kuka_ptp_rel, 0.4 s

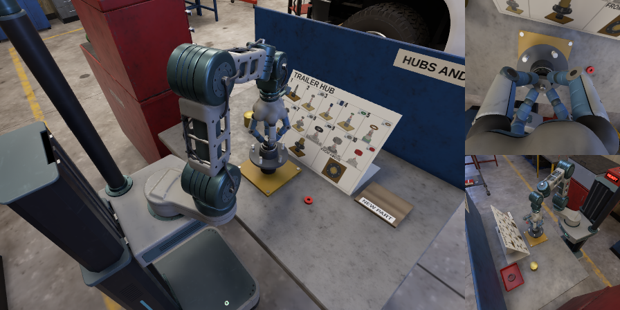R joints 60 -82 -1 118 1 63 143, 427 -37 170, 0 0 -100, -53 -85 0, 26, tips 0 -23 156, 25 0 157, 0 23 156, -24 0 157. Torso joints 555. Base. Camera -17 -520 742, 37 61 -70, 81 -58 -8

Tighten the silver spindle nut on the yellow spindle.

PTP_REL {A1 -0.98, A2 1.68, A3 -0.48, A4 0.58, A5 -0.81, A6 0.03, A7 18.49}
GRIP(11.1)
